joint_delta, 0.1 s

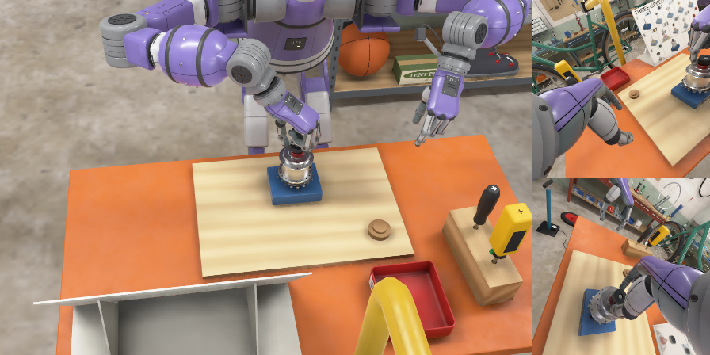R joints 136 47 -87 109 105 -62 -3, 493 -61 154, 0 -1 -100, 41 91 -1, 20, tips 15 22 124, 15 72 125, 6 43 73, -10 40 65. L joints 139 75 -87 125 88 -66 49, 473 201 158, -5 -26 -97, -98 17 0, 33, tips 15 -13 124, 15 -80 126, 6 -44 74, -10 -40 66. Torso joints 328. Camera 1424 -242 1119, -66 8 -75, 10 99 2

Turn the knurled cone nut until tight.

R435445571372643380159500t499500500i501499500m500500500r500500501 L501500501499502499499501t500500500i500500500m500500500r500500500
